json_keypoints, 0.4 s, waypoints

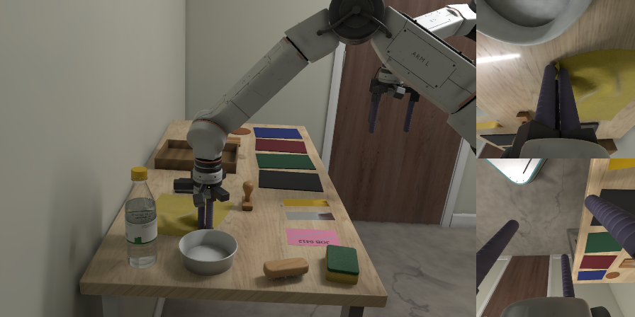R 435 1 212, 0 0 -100, 0 100 0, 116. L 580 556 13, 0 0 -100, 64 77 0, 9. Camera -96 1147 540, 65 -67 -36, -70 -71 5
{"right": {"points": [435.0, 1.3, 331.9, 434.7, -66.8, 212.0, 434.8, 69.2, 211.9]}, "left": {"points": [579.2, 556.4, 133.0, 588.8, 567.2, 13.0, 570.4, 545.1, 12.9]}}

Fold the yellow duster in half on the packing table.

{"right": {"points": [435.2, 1.3, 331.8, 434.9, -66.8, 211.8, 435.1, 69.2, 211.8]}, "left": {"points": [623.4, 487.8, 164.7, 609.9, 529.4, 52.2, 592.6, 509.0, 49.9]}}
